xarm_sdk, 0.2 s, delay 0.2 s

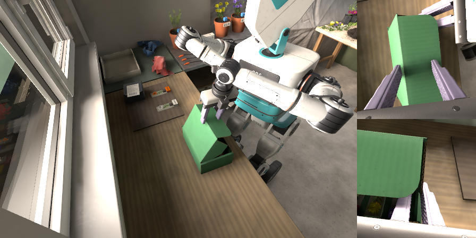R 400 -97 122, 70 -27 -66, -38 -93 -2, 16. L 439 1 217, 2 -22 -97, -94 32 -10, 61. Base. Camera 848 373 818, -38 -57 -73, -77 63 -10
right.set_servo_cartesian([400.0, -97.2, 122.4, -178.0, -48.9, -23.7])
right.set_gripper_position(110)
left.set_servo_cartesian([438.9, 0.6, 217.3, -174.4, -11.8, -110.1])
left.set_gripper_position(403)
base.move(0.0, 0.0, 0.0)

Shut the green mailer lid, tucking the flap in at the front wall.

right.set_servo_cartesian([363.9, -93.8, 122.6, -179.4, -46.8, -23.7])
right.set_gripper_position(108)
left.set_servo_cartesian([440.5, -0.2, 216.0, -174.1, -11.8, -110.0])
left.set_gripper_position(401)
